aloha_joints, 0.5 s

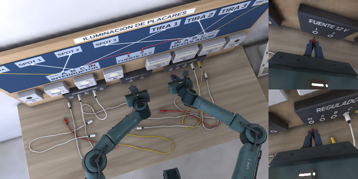R joints 81 45 -93 85 -134 50 59, 664 -252 66, 71 0 -70, 0 -100 0, 10. L joints 91 0 -110 64 -128 58 83, 661 -31 65, 71 1 -70, 1 -100 0, 10. Torso joints 348. Base. Camera 334 63 1269, 26 -8 -96, -27 -96 0
[1.582, 0.003, -1.919, 1.110, -2.233, 1.015, 1.455, 0.10, 1.418, 0.777, -1.629, 1.491, -2.334, 0.870, 1.027, 0.09, 0.348, 0.000, 0.000, 0.000]

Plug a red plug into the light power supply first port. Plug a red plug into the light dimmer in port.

[1.560, -0.039, -1.893, 0.961, -2.159, 0.975, 1.325, 0.00, 1.424, 0.730, -1.623, 1.384, -2.264, 0.833, 0.936, 0.00, 0.348, 0.000, 0.000, 0.000]
